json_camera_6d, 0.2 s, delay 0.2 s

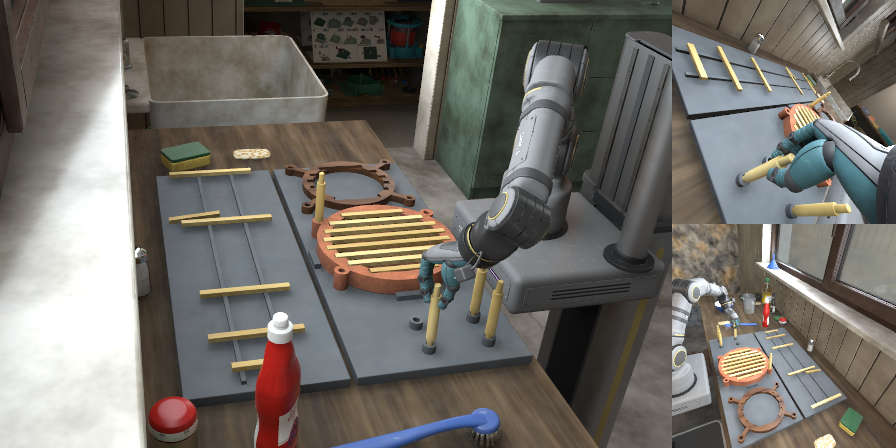R 150 110 1134, -6 86 51, -60 -44 67, 9, tips 13 27 104, 20 49 106, 5 48 105. Base. Camera 779, 6 -86 -51
{"arm": {"position": [0.150, 0.110, 1.134], "rotation": [-0.799, 0.268, -0.538, -0.598, -0.442, 0.669], "gripper": 0.009, "thumb": [0.013, 0.027, 0.104], "index": [0.020, 0.049, 0.106], "middle": [0.005, 0.048, 0.105]}, "base": [0.000, 0.000, 0.000]}

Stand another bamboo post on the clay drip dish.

{"arm": {"position": [0.142, 0.057, 1.118], "rotation": [-0.819, 0.252, -0.515, -0.571, -0.450, 0.687], "gripper": 0.000, "thumb": [0.013, 0.034, 0.102], "index": [0.019, 0.044, 0.104], "middle": [0.005, 0.045, 0.104]}, "base": [0.000, 0.000, 0.000]}
